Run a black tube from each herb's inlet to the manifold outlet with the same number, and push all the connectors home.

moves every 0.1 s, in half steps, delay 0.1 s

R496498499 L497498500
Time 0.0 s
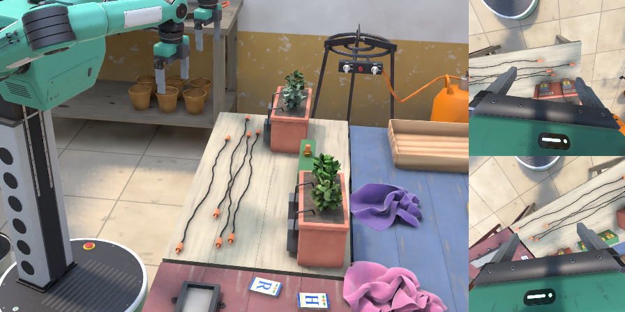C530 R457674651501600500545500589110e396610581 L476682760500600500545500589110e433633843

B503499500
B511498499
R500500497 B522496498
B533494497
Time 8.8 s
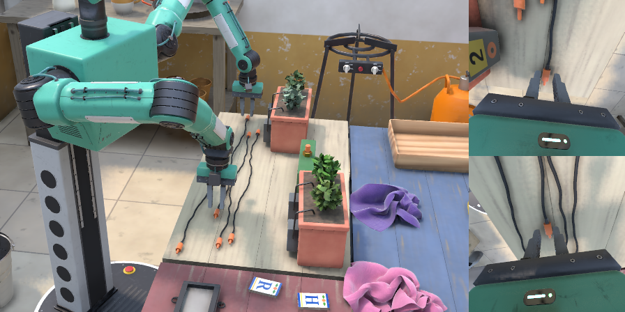C530 R487763629498599486599500485023e466650568 L512763785500600500401500515023e464632806

R501522498e506514508 L497518500
R497518500e505512507 L497510500
R496512499 L497504497
R497508500
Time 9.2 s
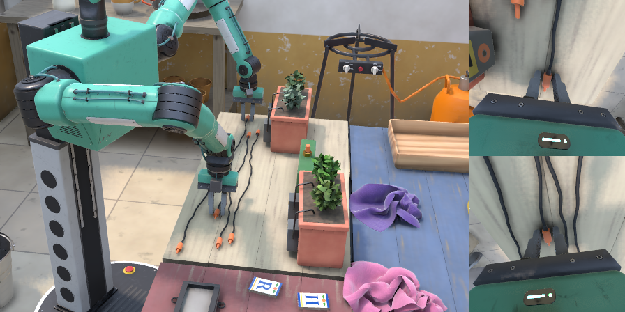C530 R488767629498599486599500485023e467652569 L512767786500600500401500514023e465634807

hold
hold
R497502500
R497496500
hold
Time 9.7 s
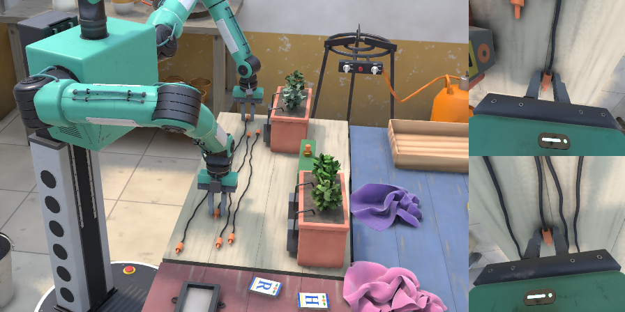C530 R488767629498599486599500485023e467652569 L512767786500600500401500514023e465634807

hold
R497496500500500500476 L497502497500500500476
hold
hold
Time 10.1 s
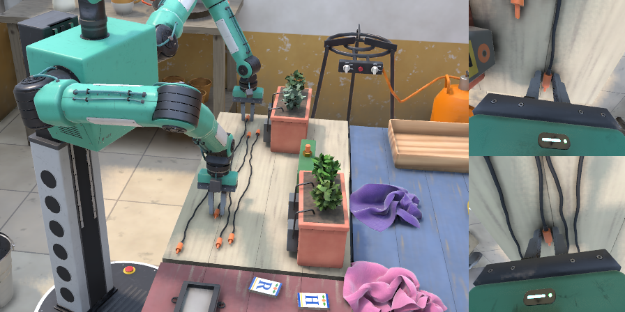C530 R488766629498599486599500485013e467652569 L512767785500600500401500514013e465634807

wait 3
L497500497
R499494502 L497496497
R499488502 L495490496
R495472503 L494472495
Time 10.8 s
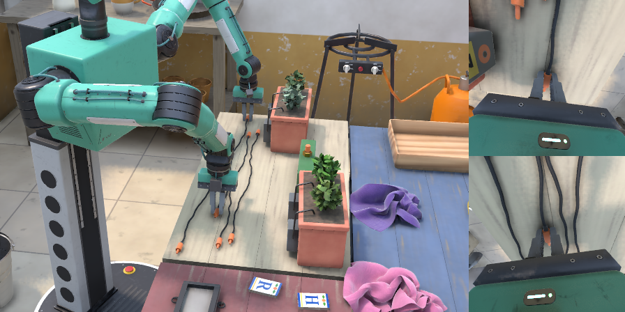C530 R488766629498599486599500485013e467652569 L512767785500600500401500514013e465634807

R492456506 L492454494
R489434507 L488434493
R487422507 L485420493
R487422507 L484420495
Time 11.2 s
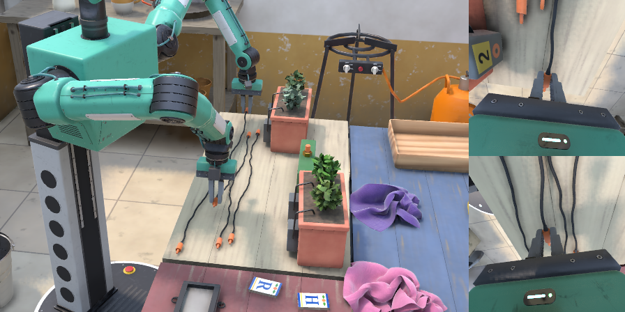C530 R487755630498599486599500485013e465646568 L510756784500600500401500514013e460627806

R487432507e486456499 L485430496
R491450505e489466501 L490450497
R493468502 L494468498
R496486499
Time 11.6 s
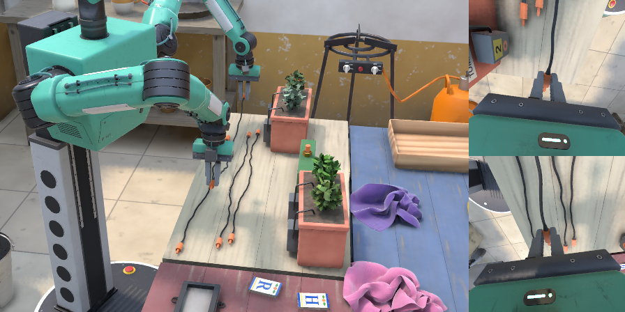C530 R485742632498599486599500485013e461635567 L508743783500600500401500514013e450617803

L497494500
hold
hold
R497498500
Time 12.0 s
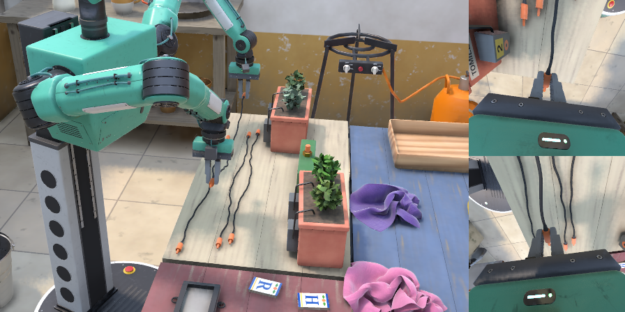C530 R485741632498599486599500485013e461635567 L508742783500600500401500514013e449617803

hold
hold
R501500498500498500500 L498498493500502500500
R504500498500494500500 L498500483500506500500
R508502496500486500500 L498502470500514500500
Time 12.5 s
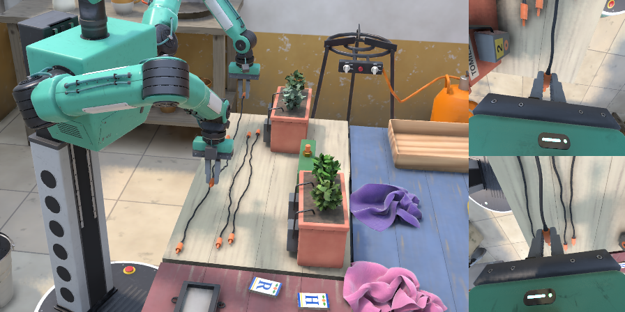C530 R485742632498599486599500486013e461635567 L508742783500600500401500515013e450617803

R513502493500480500500 L498502458500520500500
R520502491501472498500 L498502442500528500500
R526504490501468498500 L499504432500534500500
R529504490500464500500 L499506425498536499500e531530510
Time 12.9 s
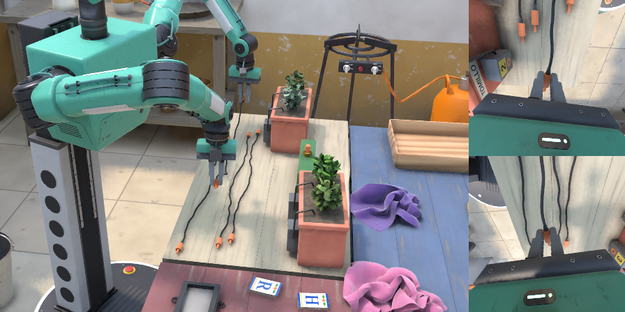C530 R489742630501599486600500503013e461637565 L508743773500600500405499532013e454619803

R530504491500462500500 L499506419498538499500
R530504491501462498500 L499506419498538499500
R530506488501462498500 L499506419499538502500
R530506488500462500500 L499504419499538502500
